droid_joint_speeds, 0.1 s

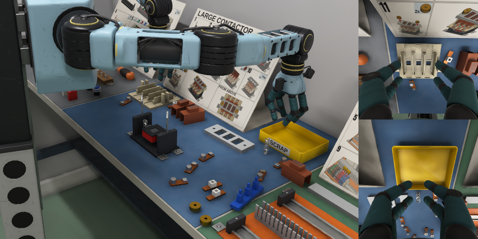R joints 90 29 -98 57 -86 84 -80, 615 -229 97, -1 -1 -100, 30 -95 1, 22, tips 19 -19 131, 19 19 131, -19 19 131, -19 -19 131. L joints 118 54 -127 128 -86 69 -4, 380 191 95, -1 -1 -100, 30 -95 0, 66, tips 19 41 131, 19 -41 131, -19 -41 131, -19 41 131. Torso joints 719. Base. Camera -59 -1196 681, 31 83 -47, 94 -34 3

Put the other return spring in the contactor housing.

[-0.06, -0.25, 0.00, -0.41, 0.02, 0.02, -0.16, 0.80, 0.000, 0.000, 0.000, 0.000, 0.000, 0.000, 0.000, 0.000, 0.000, 0.000, 0.000, 0.000, -0.08, -0.04, -0.01, -0.20, 0.04, -0.04, -0.17, 0.40, 0.000, 0.000, 0.000, 0.000, 0.000, 0.000, 0.000, 0.000, 0.000, 0.000, 0.000, 0.000, 0.000, -0.200, -0.054, 0.00]
